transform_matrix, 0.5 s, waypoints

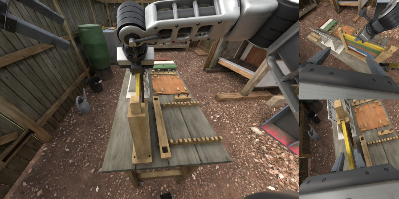R 512 -47 330, 61 -7 -79, -13 -99 -2, 30. L 460 141 484, 43 -66 -61, -90 -28 -33, 110. Base. Head -11 41. Camera 123 -17 517, 74 -15 -66, -20 -98 0
right matrix: 0.781 -0.128 0.611 0.512 -0.111 -0.992 -0.067 -0.047 0.614 -0.015 -0.789 0.330; gripper: 0.030
left matrix: -0.048 -0.901 0.432 0.460 -0.698 -0.280 -0.660 0.141 0.715 -0.333 -0.615 0.484; gripper: 0.110
base: 0.000 0.000 0.000
head: -0.200 0.721

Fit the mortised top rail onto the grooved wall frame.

right matrix: 0.780 -0.127 0.612 0.501 -0.109 -0.992 -0.066 -0.121 0.616 -0.015 -0.788 0.370
left matrix: -0.049 -0.899 0.434 0.460 -0.693 -0.283 -0.664 0.141 0.720 -0.334 -0.609 0.484
base: 0.000 0.000 -0.001
